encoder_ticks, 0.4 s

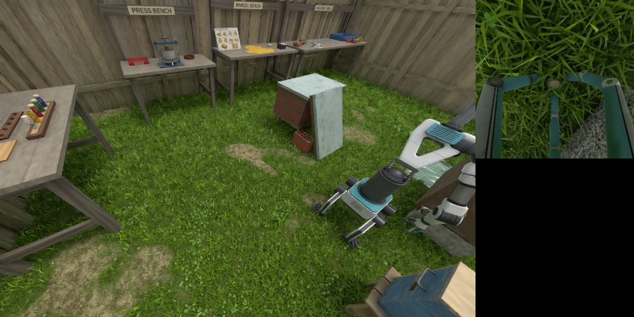R joints 10 21 -11 74 18 -44 9, 365 -383 16, 10 0 -99, 99 -3 10, 38, tips 0 -26 200, 22 13 200, -22 12 200. Torso joints 28. Base. Camera -1294 9 1446, 39 57 -72, 85 -53 5
2163,2282,1921,2890,2249,1542,2145,38,0,-26,200,22,13,200,-22,12,200,28,0,0,2048

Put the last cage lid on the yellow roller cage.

2170,2280,1918,2875,2249,1549,2142,32,0,-22,199,18,11,200,-18,10,200,28,0,0,2048
